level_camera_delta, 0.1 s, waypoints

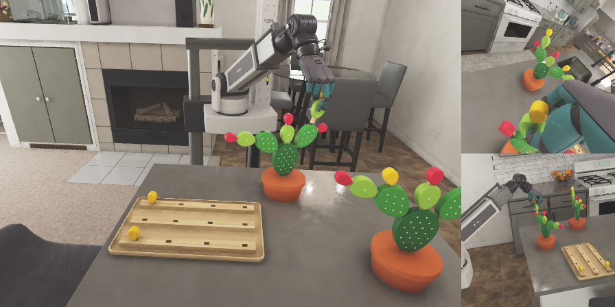R 259 229 816, 3 100 2, 31 1 -95, 13, tips 16 33 122, 24 61 123, 7 62 123, -8 29 64, -17 31 56. Base. Camera 507, 1 43 90, 100 -2 0

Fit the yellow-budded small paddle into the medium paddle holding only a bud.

R498506500500500500487t501514495i499493499m499493497r500500499l501500501 B500500500
